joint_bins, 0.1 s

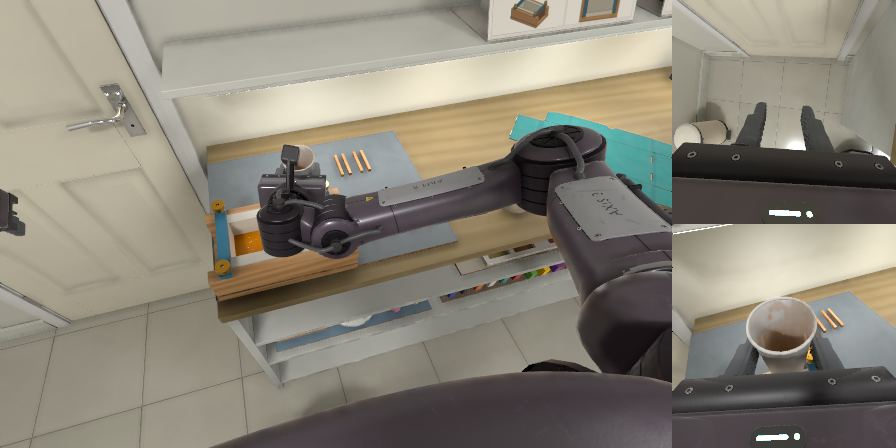R joints 73 30 -105 106 16 -92 -87, 593 -80 196, 89 -28 -36, -30 -95 0, 53. L joints 126 67 -121 110 -77 -15 -53, 531 386 258, 43 24 -87, 2 -97 -26, 39. Torso joints 812. Base. Head -16 54. Camera 127 -19 653, 56 -16 -81, -28 -96 0

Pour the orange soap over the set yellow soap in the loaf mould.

129 138 127 129 128 132 130 121 128 128 128 128 128 128 128 90 128 128 128 128 128 128
